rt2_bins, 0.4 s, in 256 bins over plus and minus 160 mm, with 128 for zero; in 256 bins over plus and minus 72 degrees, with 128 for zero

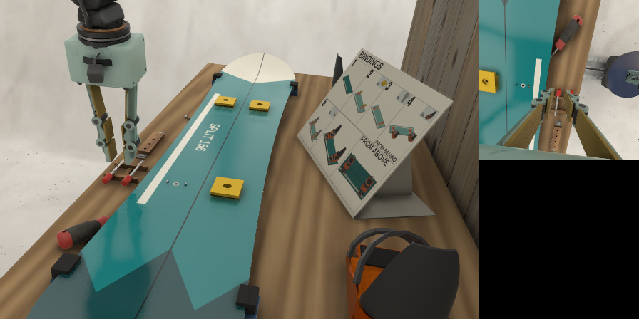R 17 -742 67, 13 0 -99, 1 100 0, 28. Base. Camera -760 -1088 483, 88 11 -46, 15 -99 7

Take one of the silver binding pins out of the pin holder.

0 128 128 108 128 128 128 214 128 128 128
